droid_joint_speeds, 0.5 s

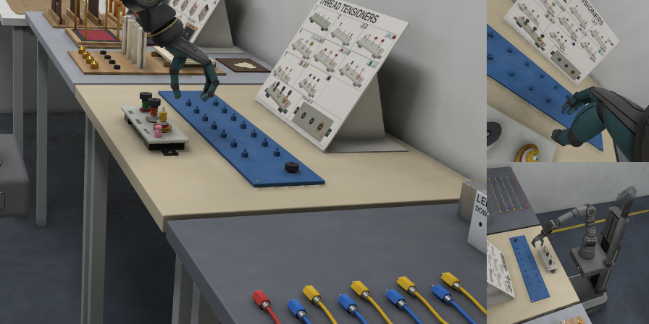R joints 107 20 104 115 -35 37 25, 479 -75 103, -1 1 -100, 98 -18 -1, 38, tips 12 15 104, 20 64 105, 6 65 105. Torso joints 439. Base. Camera 35 -1536 470, 34 89 -31, 94 -33 8

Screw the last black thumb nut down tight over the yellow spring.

[-0.94, 0.57, -0.95, -0.86, -0.18, 0.26, -0.47, 0.54, 0.000, 0.000, 0.000, 0.000, 0.000, 0.000, 0.000, 0.000, 0.000, 0.000, 0.000, 0.000, 0.000]
